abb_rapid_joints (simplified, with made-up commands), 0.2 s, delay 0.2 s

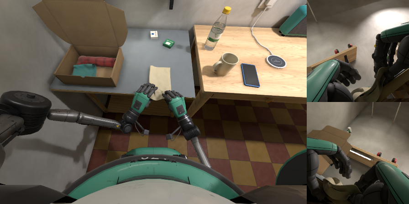R joints -17 1 -8 93 147 -39 -151, 434 -58 19, 81 42 -41, 36 19 91, 0, tips 15 37 125, 20 51 126, 4 52 126, -12 47 122, -28 49 110. L joints 59 30 -123 87 -82 -76 144, 451 0 16, 76 -51 -41, -33 24 -91, 60, tips 16 -5 125, 21 -80 125, 4 -79 125, -13 -81 122, -28 -81 109. Torso joints 232. Base. Head 0 55. Camera 129 0 542, 45 0 -89, 0 -100 0
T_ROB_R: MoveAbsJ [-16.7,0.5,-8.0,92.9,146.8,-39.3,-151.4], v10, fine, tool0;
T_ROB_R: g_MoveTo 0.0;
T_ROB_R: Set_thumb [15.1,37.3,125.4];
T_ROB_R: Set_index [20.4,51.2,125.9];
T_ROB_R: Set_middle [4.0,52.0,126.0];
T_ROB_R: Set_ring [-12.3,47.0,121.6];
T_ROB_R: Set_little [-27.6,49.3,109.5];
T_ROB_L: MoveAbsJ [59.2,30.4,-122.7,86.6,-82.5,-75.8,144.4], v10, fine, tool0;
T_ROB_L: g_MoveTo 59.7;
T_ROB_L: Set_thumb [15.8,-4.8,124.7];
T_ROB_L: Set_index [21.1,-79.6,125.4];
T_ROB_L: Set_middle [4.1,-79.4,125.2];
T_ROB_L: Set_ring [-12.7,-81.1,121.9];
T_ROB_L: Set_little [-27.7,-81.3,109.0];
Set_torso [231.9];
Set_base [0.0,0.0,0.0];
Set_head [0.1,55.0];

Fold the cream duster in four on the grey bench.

T_ROB_R: MoveAbsJ [-16.6,0.5,-8.0,92.7,146.8,-39.3,-151.4], v10, fine, tool0;
T_ROB_R: Set_thumb [18.2,70.2,110.5];
T_ROB_R: Set_index [19.3,32.3,117.3];
T_ROB_R: Set_middle [4.7,42.4,120.9];
T_ROB_R: Set_ring [-12.3,47.2,121.6];
T_ROB_L: MoveAbsJ [59.3,31.6,-122.1,88.2,-82.9,-75.3,143.8], v40, fine, tool0;
T_ROB_L: g_MoveTo 47.3;
T_ROB_L: Set_thumb [14.9,-15.5,124.7];
T_ROB_L: Set_index [21.1,-73.8,124.5];
T_ROB_L: Set_middle [4.1,-75.8,125.2];
T_ROB_L: Set_ring [-12.7,-73.2,121.9];
T_ROB_L: Set_little [-27.8,-75.7,109.1];
Set_base [-0.1,0.0,0.0];
